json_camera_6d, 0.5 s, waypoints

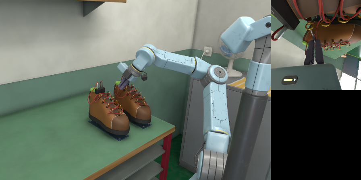R -65 -16 1085, -60 72 35, 61 70 -38, 5. Base. Camera 563, 5 -93 -36
{"arm": {"position": [-0.065, -0.016, 1.085], "rotation": [0.515, 0.019, 0.857, 0.608, 0.697, -0.381], "gripper": 0.005}, "base": [0.000, 0.000, 0.000]}

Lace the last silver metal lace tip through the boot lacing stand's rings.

{"arm": {"position": [-0.062, -0.015, 1.089], "rotation": [0.539, -0.011, 0.842, 0.609, 0.696, -0.381], "gripper": 0.000}, "base": [0.000, 0.000, 0.000]}
